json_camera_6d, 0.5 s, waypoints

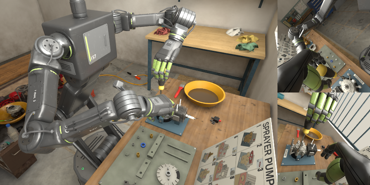R 78 81 663, 16 58 80, 82 -52 22, 46, tips 15 16 124, 23 77 125, 6 77 125, -10 40 66, -21 39 59. L 96 -79 727, 3 79 61, 67 -47 58, 46, tips 15 -16 124, 21 -78 125, 4 -77 125, -13 -78 122, -28 -80 109. Base. Camera 1476, -2 -80 -60
{"right": {"position": [0.078, 0.081, 0.663], "rotation": [-0.544, -0.628, 0.557, 0.824, -0.523, 0.217], "gripper": 0.046, "thumb": [0.015, 0.016, 0.124], "index": [0.023, 0.077, 0.125], "middle": [0.006, 0.077, 0.125], "ring": [-0.010, 0.040, 0.066], "little": [-0.021, 0.039, 0.059]}, "left": {"position": [0.096, -0.079, 0.727], "rotation": [-0.740, -0.390, 0.548, 0.672, -0.465, 0.576], "gripper": 0.046, "thumb": [0.015, -0.016, 0.124], "index": [0.021, -0.078, 0.125], "middle": [0.004, -0.077, 0.125], "ring": [-0.013, -0.078, 0.122], "little": [-0.028, -0.080, 0.109]}, "base": [0.000, 0.000, 0.000]}

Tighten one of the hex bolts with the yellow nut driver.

{"right": {"position": [0.078, 0.081, 0.663], "rotation": [-0.544, -0.628, 0.557, 0.825, -0.522, 0.217], "gripper": 0.046, "thumb": [0.015, 0.016, 0.124], "index": [0.023, 0.077, 0.125], "middle": [0.006, 0.077, 0.125], "ring": [-0.010, 0.040, 0.066], "little": [-0.021, 0.039, 0.059]}, "left": {"position": [0.096, -0.079, 0.727], "rotation": [-0.984, 0.126, -0.129, -0.178, -0.592, 0.786], "gripper": 0.047, "thumb": [0.015, -0.016, 0.124], "index": [0.021, -0.078, 0.125], "middle": [0.004, -0.078, 0.125], "ring": [-0.013, -0.077, 0.122], "little": [-0.028, -0.080, 0.109]}, "base": [0.000, 0.000, 0.000]}
